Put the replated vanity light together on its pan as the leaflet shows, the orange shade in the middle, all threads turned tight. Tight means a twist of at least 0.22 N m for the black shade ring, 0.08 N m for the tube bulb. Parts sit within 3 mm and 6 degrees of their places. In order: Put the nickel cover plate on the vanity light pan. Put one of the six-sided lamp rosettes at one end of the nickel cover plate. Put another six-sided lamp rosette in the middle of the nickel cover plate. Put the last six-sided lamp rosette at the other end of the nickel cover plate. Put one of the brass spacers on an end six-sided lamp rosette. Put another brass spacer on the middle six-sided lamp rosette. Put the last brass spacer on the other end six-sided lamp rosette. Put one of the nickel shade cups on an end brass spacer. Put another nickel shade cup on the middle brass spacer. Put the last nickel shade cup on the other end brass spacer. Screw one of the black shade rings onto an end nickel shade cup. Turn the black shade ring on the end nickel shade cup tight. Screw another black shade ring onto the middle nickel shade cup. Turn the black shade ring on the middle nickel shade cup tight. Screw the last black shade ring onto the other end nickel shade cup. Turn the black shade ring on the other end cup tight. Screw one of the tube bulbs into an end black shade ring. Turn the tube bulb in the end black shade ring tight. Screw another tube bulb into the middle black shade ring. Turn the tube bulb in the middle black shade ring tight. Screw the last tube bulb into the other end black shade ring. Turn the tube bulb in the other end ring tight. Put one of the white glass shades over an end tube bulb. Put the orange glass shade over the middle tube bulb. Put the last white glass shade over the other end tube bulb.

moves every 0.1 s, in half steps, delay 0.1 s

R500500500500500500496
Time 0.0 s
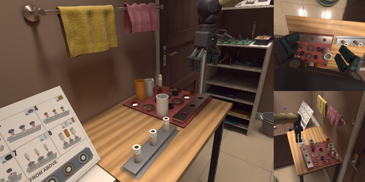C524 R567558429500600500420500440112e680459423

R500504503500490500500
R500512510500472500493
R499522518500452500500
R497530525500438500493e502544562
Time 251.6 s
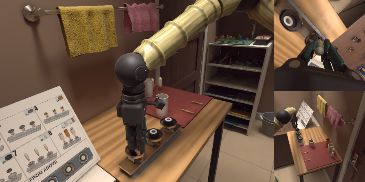C524 R495591358500600500468500405022e591490415

R502498499502600501500
R502498499502576501500e508470456
R500498500500558500500
R500500500500552500500
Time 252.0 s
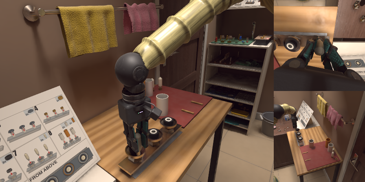C524 R495591358500600501413500451022e593481404

R500500500500550500500
R499498498500550500500
R500498500500540500500e503488476
hold
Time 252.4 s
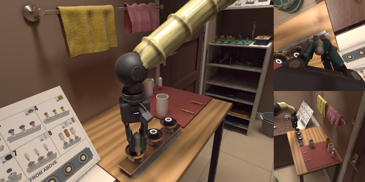C524 R495591358500600500401500489022e594477396

hold
R500500500500500500500
hold
R499500498500510500500
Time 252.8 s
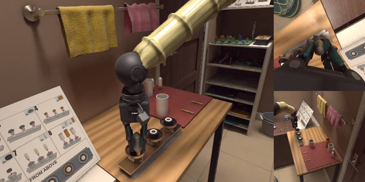C524 R495592358500600500400500498022e594477395

R499498498500530500500
R501498498500542500500
R502500499501546502500e503486470
R500500500500536500500
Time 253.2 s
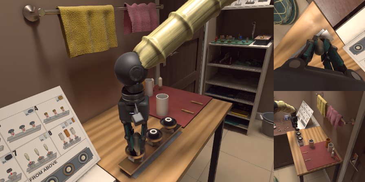C524 R495591358500600500402500521021e594475390

R500500500500518500500
hold
hold
R502500499500518500500
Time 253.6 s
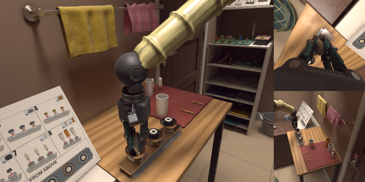C524 R495591358500600500406500533021e595474387

R500500500500538500500
R499500498500546500500e501492468
R499498498500544500500
R502498499500526500500
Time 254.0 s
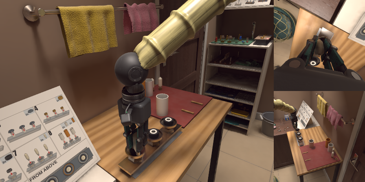C524 R495592358500600500418500558021e595472382

hold
R500500500
hold
R500500500500496500511
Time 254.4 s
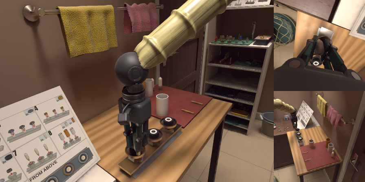C524 R495591358500600500423500564021e595471379

R500500500500478500500
R500500500500454500500e497510539
R500500500500422500500
R500500500499396498500e492528578
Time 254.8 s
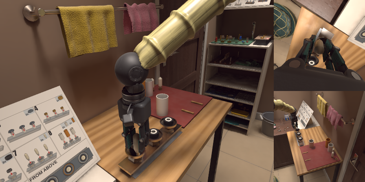C524 R495591358500600500409500542033e595473384

R500502500499386498500
R501502502500384500500e491540582
R500500500500384500500
R500500500500384500500e490546570
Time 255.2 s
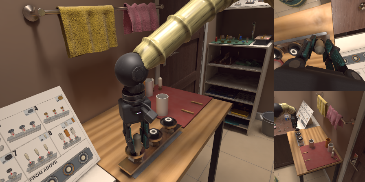C524 R495591358500600500410500457033e593480401

R499500498500384500500
R500502500499384498500e489552562
R500502500499386498500
R500502500500388500500e490550549
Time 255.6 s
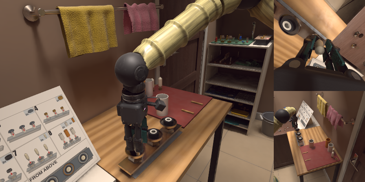C524 R495591358500600500477500403033e591490415

R499500498500390500500
R500500500500390500500e491548540
R500500500500390500500
R500502500499394498500e491546532
